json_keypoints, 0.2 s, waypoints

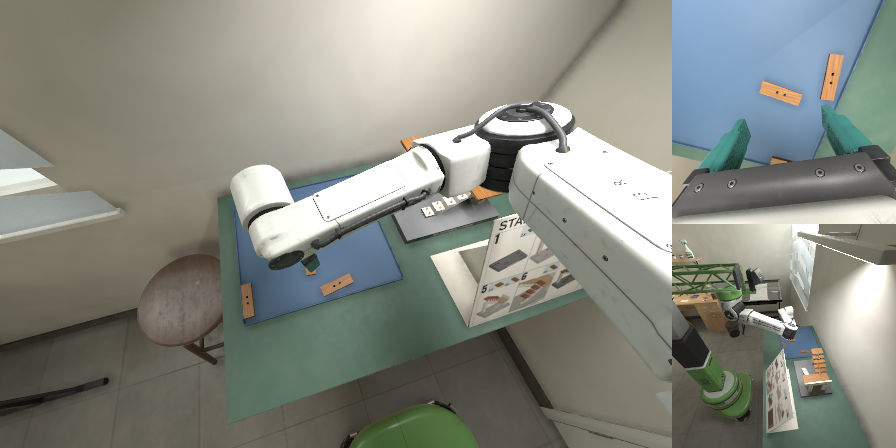R 735 193 124, 6 -10 -99, -91 -42 -1, 94. Base. Head -17 60. Camera 506 175 613, 48 -15 -87, -29 -96 0
{"arm": {"points": [727.3, 205.4, 243.0, 786.5, 217.1, 124.6, 683.2, 169.2, 123.0]}, "base": [0.0, 0.0, 0.000], "head": [-0.299, 1.049]}

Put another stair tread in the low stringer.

{"arm": {"points": [717.0, 251.8, 222.0, 775.9, 259.0, 103.1, 666.4, 227.9, 101.5]}}
